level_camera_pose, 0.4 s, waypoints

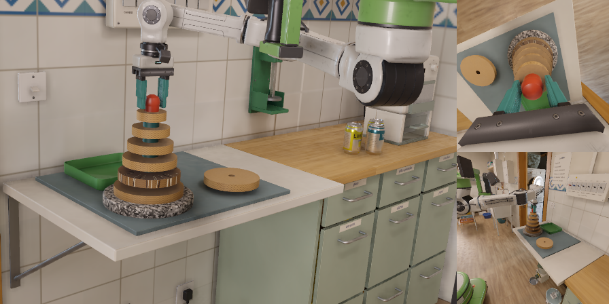R -176 304 1556, -1 100 0, -82 0 -57, 49. Base. Camera 586, 2 26 97, 100 -7 0
R456576639499600500418500443049 B500500500

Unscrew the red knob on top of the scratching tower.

R456576639499600501404499528049
